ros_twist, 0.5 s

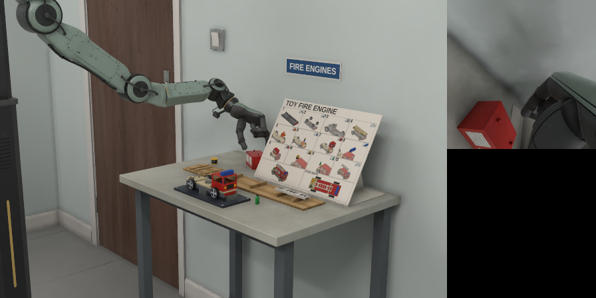R 790 -232 83, -27 -56 -79, 89 -45 1, 45, tips 19 13 149, 19 100 150, 8 52 89, -13 48 79. Base. Camera -821 -1955 648, 63 74 -24, 76 -65 0

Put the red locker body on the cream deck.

twist: {linear: {x: 0.001, y: -0.002, z: -0.057}, angular: {x: 0.00, y: 0.00, z: 0.00}}
gripper: {position: 0.045}
thumb: {thumb_x: 0.000, thumb_y: 0.000, thumb_z: 0.000}
index: {index_x: 0.000, index_y: 0.000, index_z: 0.000}
middle: {middle_x: 0.000, middle_y: 0.000, middle_z: 0.000}
ring: {ring_x: 0.000, ring_y: 0.000, ring_z: 0.000}
cmd_vel: {linear: {x: 0.000, y: 0.000}, angular: {z: 0.000}}
